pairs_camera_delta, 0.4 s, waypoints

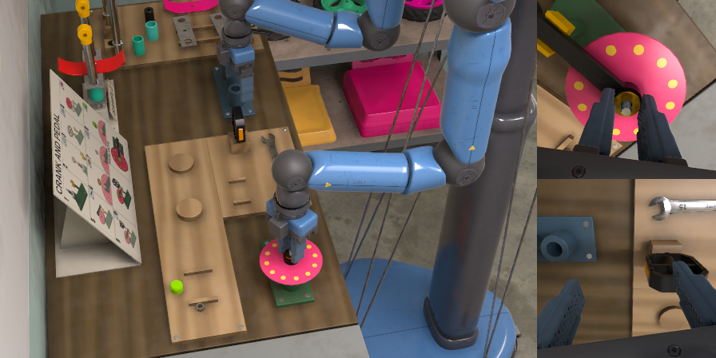R -68 -222 2090, 1 71 71, 36 65 -66, 88. L 45 142 1778, 1 71 70, 70 50 -51, 25. Base. Camera 2295, -1 -71 -71

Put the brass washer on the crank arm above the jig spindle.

R: position x=+0 y=+0 z=+0 | L: position x=+0 y=+3 z=+2 rotation rx=+0.2 ry=+0.1 rz=+0.1 grip=+14 | base forward=+0 left=+0 turn_left=+0.0
